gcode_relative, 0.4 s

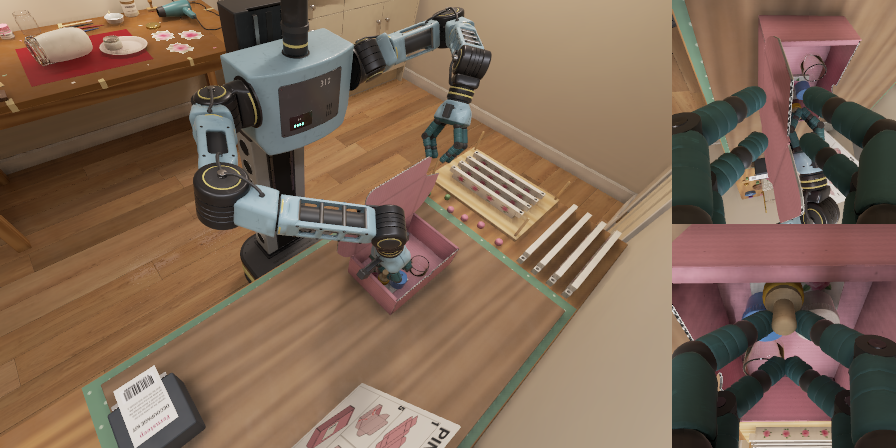R 528 -68 97, 0 31 -95, -100 0 0, 9, tips 19 -12 131, 19 13 131, -19 7 131, -19 -5 131. L 421 183 255, 25 -44 -87, 97 11 22, 23, tips 19 20 131, 19 -19 131, -19 -20 131, -19 20 131. Base. Camera 741 -487 782, -45 45 -77, 65 76 6

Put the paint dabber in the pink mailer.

T1 G91 G1 X-0.9 Y-0.3 Z-15.9 A0.0 B0.0 C0.0 S7.3
T1 M100 (thumb) 0.0 -8.0 2.7
T1 M100 (index) 0.0 12.3 4.2
T1 M100 (middle) 0.0 10.7 4.7
T1 M100 (ring) 0.0 -10.6 4.7
T2 G91 G1 X0.0 Y0.0 Z0.0 A0.0 B0.0 C0.0 S23.5
